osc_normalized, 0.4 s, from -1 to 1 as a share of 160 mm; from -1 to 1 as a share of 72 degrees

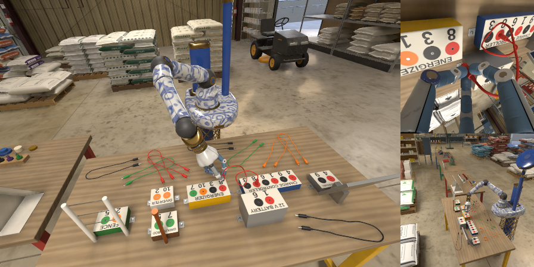R 612 -46 136, 24 47 -85, 42 74 53, 7, tips 0 -8 144, 12 5 146, -12 5 145. Base. Camera 1083 -172 714, -80 9 -60, 15 99 -6

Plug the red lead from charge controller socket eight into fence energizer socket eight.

[0.005, 0.006, -0.117, 0.003, -0.004, -0.002, 1.00, 0.000, -0.011, 0.002, 0.000, 0.000, 0.000, 0.000, 0.000, 0.000, 0.000, 0.000, 0.000]
